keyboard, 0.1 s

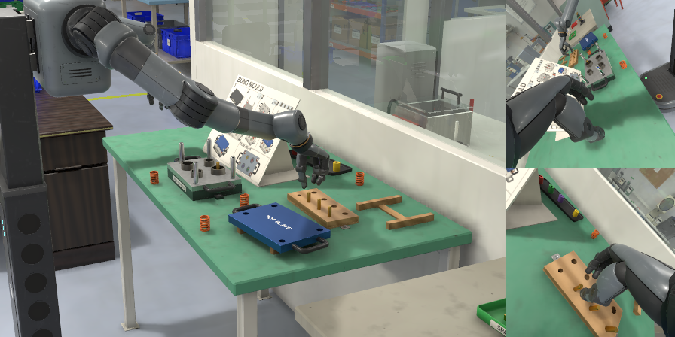R 160 742 2010, -1 100 0, 73 0 68, 31, tips 17 23 124, 26 71 125, 6 71 124, -13 40 67. L -334 636 2512, 0 100 0, -64 0 77, 61, tips 17 -8 124, 27 -85 125, 6 -86 125, -13 -40 67. Base. Camera 828, 0 33 94, 100 1 0

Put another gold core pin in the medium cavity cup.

R> f4 s1 x4 thumb 0 5 0 index 0 -2 0 middle 0 -2 0 L> x1
